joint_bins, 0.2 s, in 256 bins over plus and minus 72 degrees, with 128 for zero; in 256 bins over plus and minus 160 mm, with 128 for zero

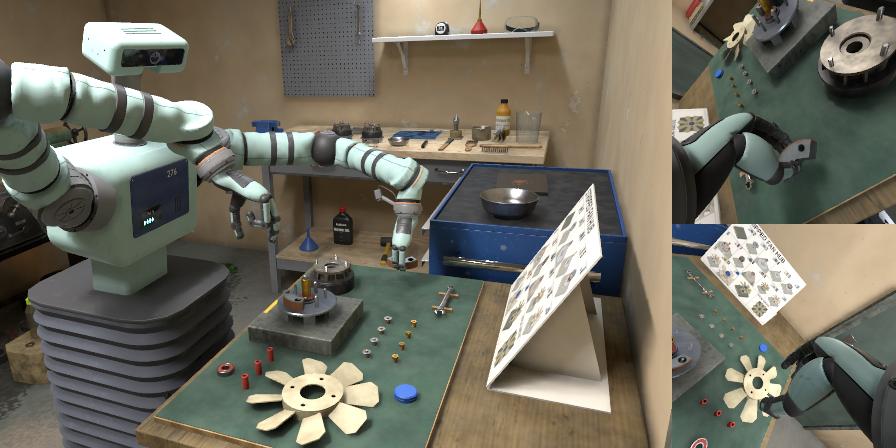R joints 147 76 -120 132 -114 70 -115, 428 -166 275, 0 0 -100, 100 0 0, 31, tips 12 9 104, 13 69 105, 5 37 62. L joints 76 59 -69 75 127 -87 -28, 557 266 68, -4 33 -94, -13 93 33, 16, tips 13 -25 104, 20 -54 105, 6 -53 105. Torso joints 246. Base. Camera 885 -912 583, -37 87 -32, 93 37 -4

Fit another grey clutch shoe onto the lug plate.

128 128 128 128 128 128 128 98 128 128 128 128 128 128 128 128 128 131 129 126 139 122 136 150 4 128 128 128 128 128 128 128 128 128 128 128 128 128
